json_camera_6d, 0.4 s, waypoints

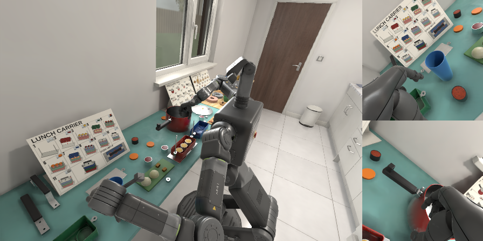R 26 -32 1168, -10 85 51, -84 -35 42, 32, tips 15 14 125, 15 79 125, 6 44 74, -10 40 66, -21 40 59. L -254 310 594, -4 84 55, 70 42 -59, 96, tips 15 12 123, 24 -103 125, 6 -106 125, -10 -40 66, -22 -39 59. Base. Camera 764, 9 -85 -51
{"right": {"position": [0.026, -0.032, 1.168], "rotation": [-0.539, 0.388, -0.748, -0.837, -0.349, 0.422], "gripper": 0.032, "thumb": [0.015, 0.014, 0.125], "index": [0.015, 0.079, 0.125], "middle": [0.006, 0.044, 0.074], "ring": [-0.010, 0.040, 0.066], "little": [-0.021, 0.040, 0.059]}, "left": {"position": [-0.254, 0.310, 0.594], "rotation": [0.718, -0.358, 0.598, 0.695, 0.416, -0.586], "gripper": 0.096, "thumb": [0.015, 0.012, 0.123], "index": [0.024, -0.103, 0.125], "middle": [0.006, -0.106, 0.125], "ring": [-0.010, -0.040, 0.066], "little": [-0.022, -0.039, 0.059]}, "base": [0.000, 0.000, 0.000]}

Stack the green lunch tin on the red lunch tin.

{"right": {"position": [0.026, -0.032, 1.168], "rotation": [-0.539, 0.388, -0.748, -0.837, -0.349, 0.422], "gripper": 0.032, "thumb": [0.015, 0.014, 0.125], "index": [0.015, 0.078, 0.125], "middle": [0.006, 0.043, 0.074], "ring": [-0.010, 0.040, 0.066], "little": [-0.021, 0.040, 0.059]}, "left": {"position": [-0.296, 0.332, 0.585], "rotation": [0.686, -0.365, 0.629, 0.726, 0.402, -0.558], "gripper": 0.096, "thumb": [0.015, 0.012, 0.123], "index": [0.024, -0.106, 0.124], "middle": [0.006, -0.106, 0.125], "ring": [-0.010, -0.040, 0.065], "little": [-0.021, -0.039, 0.059]}, "base": [0.000, 0.000, 0.000]}
